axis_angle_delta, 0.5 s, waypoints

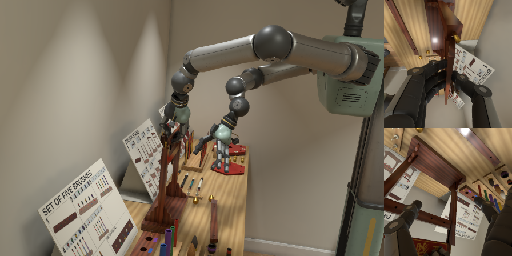R 534 139 258, 44 22 -87, -67 72 -16, 100, tips 0 -60 145, 23 103 129, 0 58 147, -23 103 129. L 654 200 349, 16 -40 -90, 98 -3 18, 2, tips 0 12 144, 23 -7 146, 0 -7 146, -23 -8 146. Base. Camera 394 1558 743, 14 -96 -25, -98 -16 9

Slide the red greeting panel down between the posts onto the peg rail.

right position: 0.0 0.0 0.0; gripper: 10.0; thumb: 0.0 0.0 0.0; index: 0.0 0.0 0.0; middle: 0.0 0.0 0.0; ring: 0.0 -0.1 0.0
left position: 1.1 0.0 -0.7; rotation: 0.00 1.00 0.00 15.9; gripper: 0.0; thumb: 0.0 -2.2 -1.0; index: 0.0 1.3 -0.7; middle: 0.0 1.4 -0.7; ring: 0.0 1.4 -0.7
